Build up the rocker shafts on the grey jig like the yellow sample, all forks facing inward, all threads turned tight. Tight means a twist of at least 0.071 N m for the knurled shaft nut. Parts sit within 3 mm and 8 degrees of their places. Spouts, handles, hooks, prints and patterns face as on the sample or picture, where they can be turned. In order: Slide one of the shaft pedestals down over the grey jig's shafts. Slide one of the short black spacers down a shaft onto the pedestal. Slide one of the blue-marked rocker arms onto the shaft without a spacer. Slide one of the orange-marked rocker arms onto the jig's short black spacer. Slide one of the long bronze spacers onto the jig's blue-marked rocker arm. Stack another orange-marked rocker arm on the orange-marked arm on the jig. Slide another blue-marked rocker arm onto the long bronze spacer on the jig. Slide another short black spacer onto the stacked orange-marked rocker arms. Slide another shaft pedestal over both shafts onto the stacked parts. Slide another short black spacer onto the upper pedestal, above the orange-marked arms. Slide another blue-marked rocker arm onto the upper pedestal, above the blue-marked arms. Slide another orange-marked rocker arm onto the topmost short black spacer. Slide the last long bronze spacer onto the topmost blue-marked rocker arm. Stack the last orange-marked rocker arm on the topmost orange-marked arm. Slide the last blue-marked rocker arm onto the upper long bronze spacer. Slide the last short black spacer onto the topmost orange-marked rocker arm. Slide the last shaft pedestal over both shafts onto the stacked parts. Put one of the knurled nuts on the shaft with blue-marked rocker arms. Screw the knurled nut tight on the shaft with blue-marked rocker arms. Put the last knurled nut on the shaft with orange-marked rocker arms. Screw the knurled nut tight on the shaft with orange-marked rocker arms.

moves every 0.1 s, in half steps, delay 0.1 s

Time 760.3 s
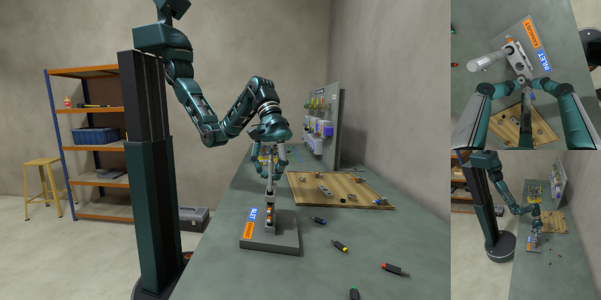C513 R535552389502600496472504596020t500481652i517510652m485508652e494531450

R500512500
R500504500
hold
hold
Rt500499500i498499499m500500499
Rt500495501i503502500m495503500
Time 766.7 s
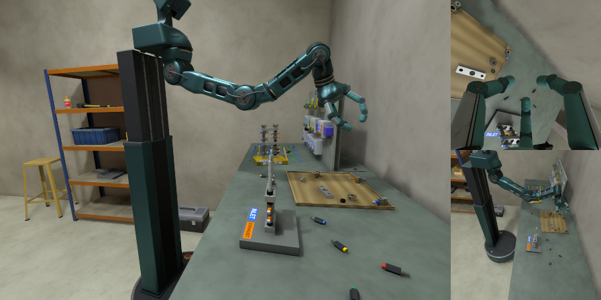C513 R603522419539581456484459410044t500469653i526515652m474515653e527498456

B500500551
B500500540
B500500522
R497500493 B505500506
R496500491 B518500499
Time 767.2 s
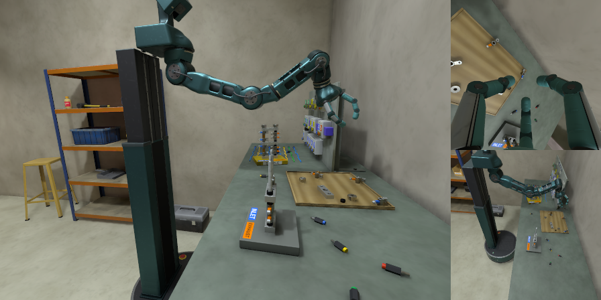C513 R615522447545581462498458409044t500469653i526515652m474515653e533498471

R501502494 B531500498
B537500499
B531500499
B517500499
hold
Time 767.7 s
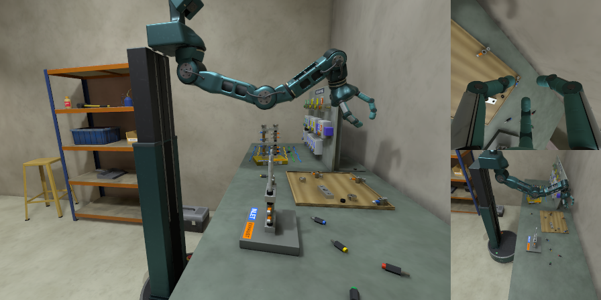C513 R630523442545581463498459409044t500469653i526515652m474515653e547498467

hold
hold
hold
hold
hold
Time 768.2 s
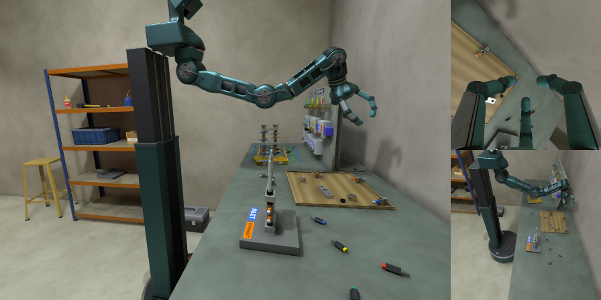C513 R627520442546580462498459409044t500469653i526515652m474515653e547498467

hold
hold
hold
hold
R504508499
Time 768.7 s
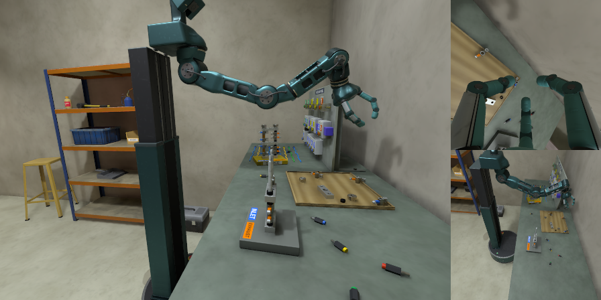C513 R629521442546581462498459409044t500469653i526515652m474515653e547498467

R504518499e500514500
R500528500e500528500
R498536502e500538500
R498546502e500544500
R500550500e498546502
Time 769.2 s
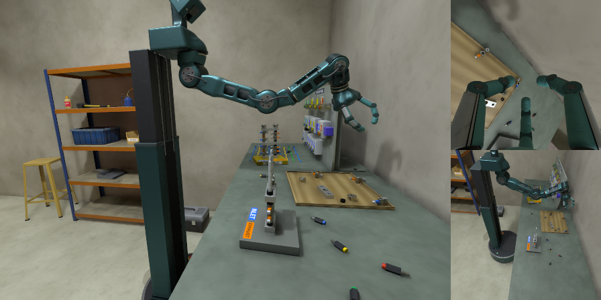C513 R629527442545581462498459409044t500469653i526515652m474515653e547503467

R502546500e500542500
R500540500e500540500
R500536500e500538500
R498536500e500538500
R500536500e500538500
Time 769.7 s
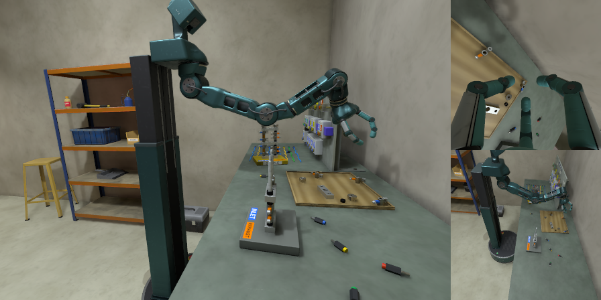C513 R629540442545581462498459409044t500469653i526515652m474515653e547517467

R500540500e500540500
R500540500e500540500
R500540500e500540500
R500538500e500540500
R500540500e500540500
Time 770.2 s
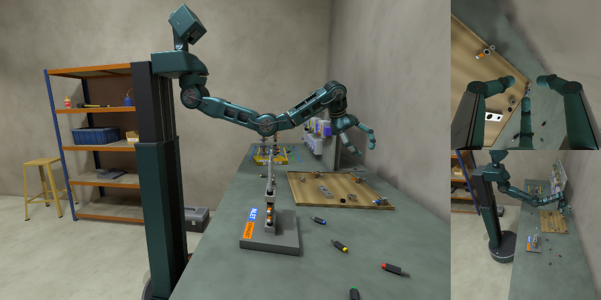C513 R629550442545581462498459409044t500469653i526515652m474515653e547526467

R500538500e500540500
R500542500e500542500
R500540500e500542500
R500534500e502538500
R500520500e502526498
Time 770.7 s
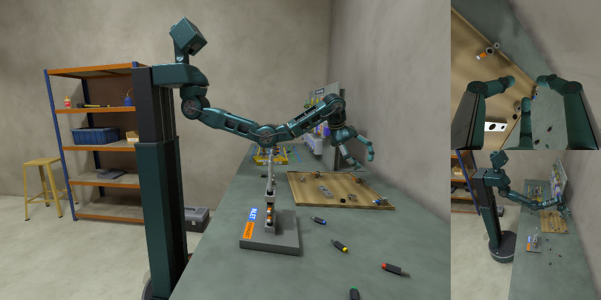C513 R629562442545581462498459409044t500469653i526515652m474515653e547537467

hold
R500500500
hold
hold
hold
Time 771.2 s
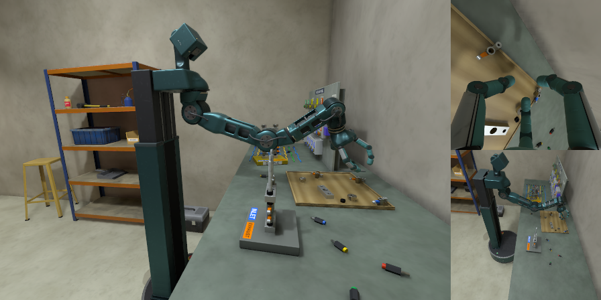C513 R629564442545581462498459409044t500469653i526515652m474515653e548540467

R505498507508514499500
R508494514517530497500
R512492523525542496500
R514492525529550497500
R516490525531554496500
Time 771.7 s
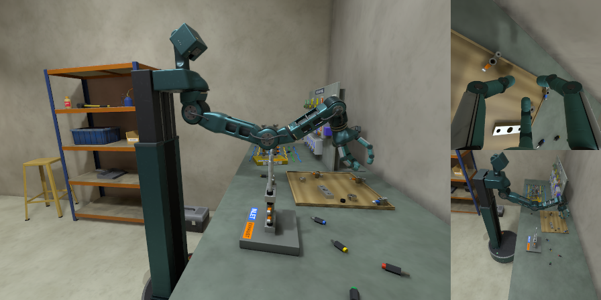C513 R631563445538585464475472407044t500469653i526515652m474515653e549538468

R516490525531556496500
R513492527531556496500
R513494527532554494500
R516494525532554494500
R516496523531554496500
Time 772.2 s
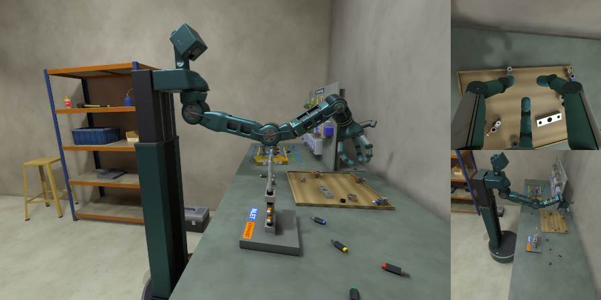C513 R635561452525594475430500429044t500469653i526515652m474515653e551535471

R514502523531556496500
R514512523531556496500
R514534523531552496500
R512556521527546495500
R508568512517528497500
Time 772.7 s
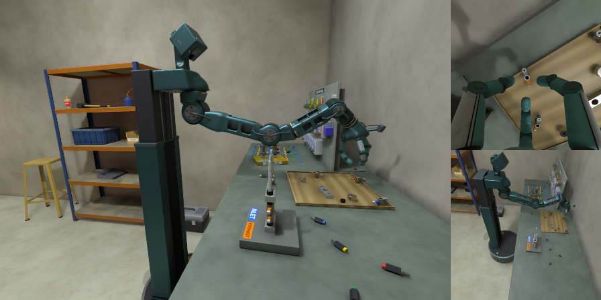C513 R639565459520598492405517474044t500469653i526515652m474515653e551536474

R501564504506510499500
R498540500
hold
R500500500
hold
hold
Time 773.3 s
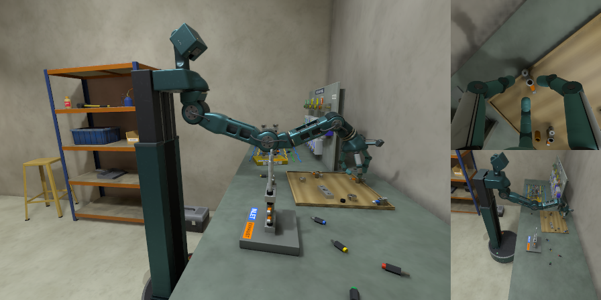C513 R639576460520598496403519483044t500469653i526515652m474515653e549542475

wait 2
R501506496
R501512494
R501520494500502500500
R500524498
R498522500
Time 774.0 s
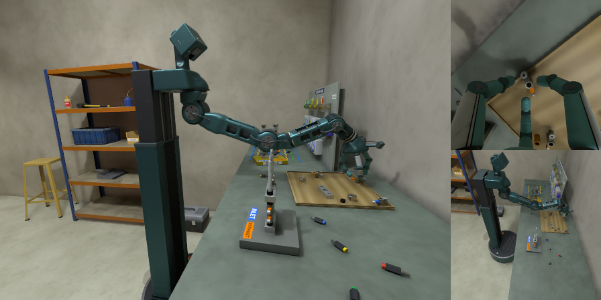C513 R639579459520598496403519484044t500469653i526515652m474515653e549543475

R500516500
R500510500
hold
hold
hold
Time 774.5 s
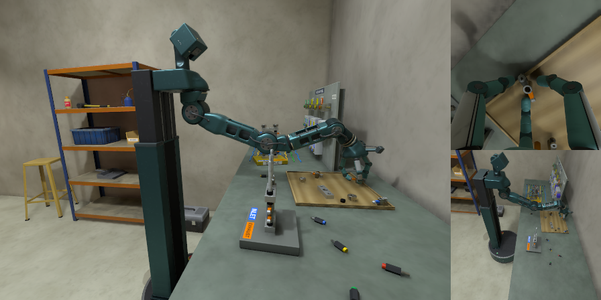C513 R639583459520598495403519484044t500469653i526515652m474515653e548544475

Rt500506500i496497500m505497500
Rt500512500i491495500m510494500
R500502500t500513500i490494500m511494500
Rt500502499i498499499m502499499
Rt500503499i496498499m504498498
Rt500503500i498499500m503498500
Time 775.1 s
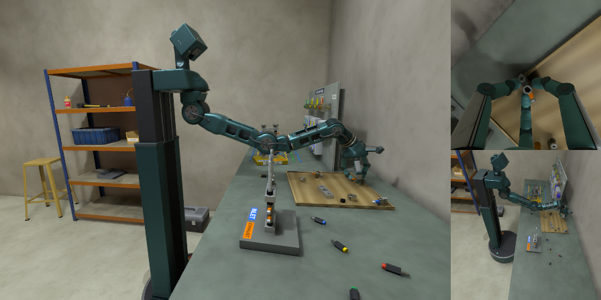C513 R639583459520598495403519484025t500480652i519511652m482510652e548544475

R500502500
Rt500499500i500500501m499500500
Rt500500499i498499499m501500499
R498502500500498498500t500503499i496498499m503498499
R492500499500494498500
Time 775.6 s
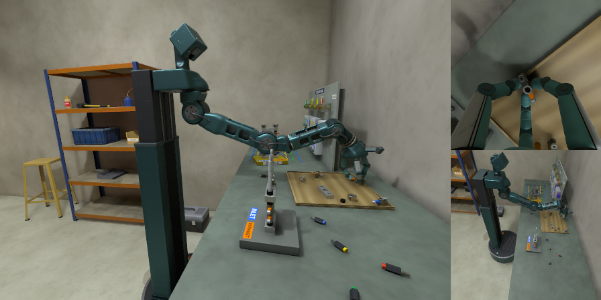C513 R639583459521598496403520483020t500483652i517510652m485509652e548545475

R486500499500490500500
R478500498500486500500m502499499
R474500497500482500500
R472500495500480500500
R470502495500480502500
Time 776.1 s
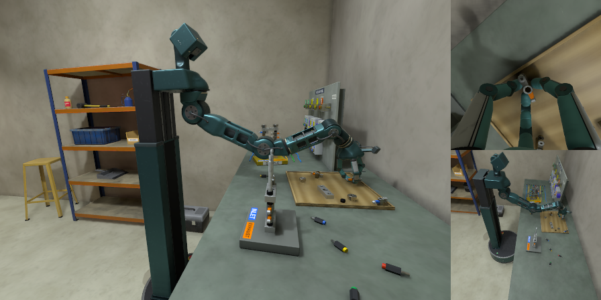C513 R634583459522598498406520472018t500484652i517510653m486508652e545549473

R470500497500480502500
R472500497500480500500
R472500497500480500500
R472502497502482500500
R472500495502482500500
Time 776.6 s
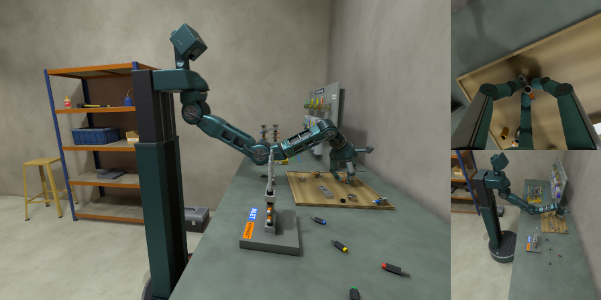C513 R626583458522598501413520454018t500484652i517510653m486508652e541554470

R470500495500480502500
R470502497500480502500
R472500497500480500500
R472500497500480500500
R472500497502482500500
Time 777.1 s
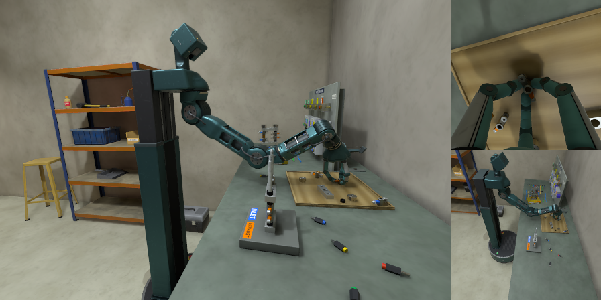C513 R619583457521598505423520439018t500484652i517510653m486508652e538557467

R476500496502484502500
R482500497500488502500
R492500499500494500500
hold
hold
